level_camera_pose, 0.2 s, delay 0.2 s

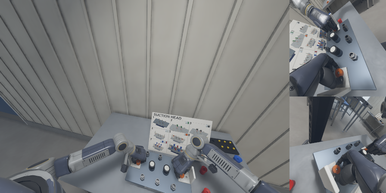R 210 672 224, 15 99 -4, -92 12 -37, 13, tips 13 27 124, 16 65 125, 6 43 71, -10 40 63, -21 40 56. L -40 671 289, -15 99 4, -98 -14 -11, 12, tips 15 -27 124, 15 -66 125, 6 -44 70, -10 -40 63, -21 -40 56. Base. Camera 767, 0 54 84, 100 0 0
R552668306515599496408512463013t500500500i500500500m500500500r500500500l500500500 L490668322485599504402486489012t500500500i500500500m500500500r500500500l500500500 B500500500

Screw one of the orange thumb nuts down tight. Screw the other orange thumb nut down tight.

R553668306515599496410515540000t505525491i503476492m500500496r500500496l501501498 L490668322485599503421486560000t501476492i504525491m500500496r500500496l500499497
